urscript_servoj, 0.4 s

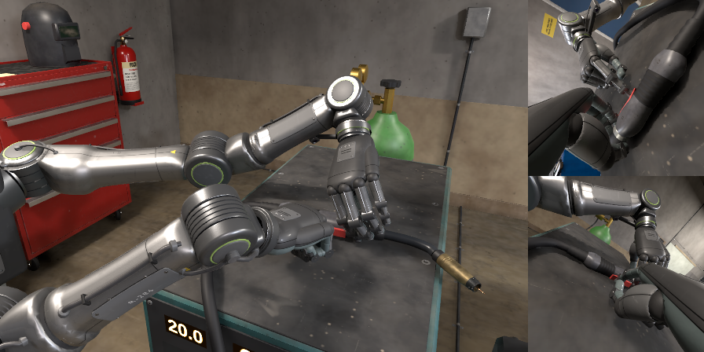R joints 89 -8 41 50 -71 -32, 770 269 -8, 11 36 -93, 29 88 37, 0, tips 39 93 112, 34 128 146, 6 48 76, -12 45 69, -26 45 65. L joints 84 40 34 66 -103 -96, 850 377 22, 45 -3 -89, 6 100 0, 23, tips 20 -35 148, 26 -76 150, 5 -74 149, -15 -68 145, -32 -71 130. Torso joints 354. Camera 945 -241 385, -40 83 -40, 90 44 1
servoj([1.5549, -0.1390, 0.7188, 0.8751, -1.2434, -0.5596]) # right
rq_move(255) # right
set_thumb([0.039, 0.093, 0.112]) # right
set_index([0.034, 0.128, 0.146]) # right
set_middle([0.006, 0.048, 0.076]) # right
set_ring([-0.012, 0.045, 0.069]) # right
set_little([-0.026, 0.045, 0.065]) # right
servoj([1.4614, 0.6998, 0.5958, 1.1465, -1.7973, -1.6759]) # left
rq_move(205) # left
set_thumb([0.020, -0.035, 0.148]) # left
set_index([0.026, -0.076, 0.150]) # left
set_middle([0.005, -0.074, 0.149]) # left
set_ring([-0.015, -0.068, 0.145]) # left
set_little([-0.032, -0.071, 0.130]) # left
set_torso([0.354])

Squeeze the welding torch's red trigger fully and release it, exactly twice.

servoj([1.5730, -0.1486, 0.6837, 0.8766, -1.2197, -0.5691]) # right
set_index([0.034, 0.132, 0.144]) # right
set_ring([-0.012, 0.045, 0.070]) # right
servoj([1.4637, 0.7007, 0.5911, 1.1492, -1.8003, -1.6799]) # left
rq_move(237) # left
set_thumb([0.019, -0.066, 0.136]) # left
set_index([0.024, -0.054, 0.142]) # left
set_middle([0.005, -0.061, 0.144]) # left
set_ring([-0.015, -0.069, 0.145]) # left
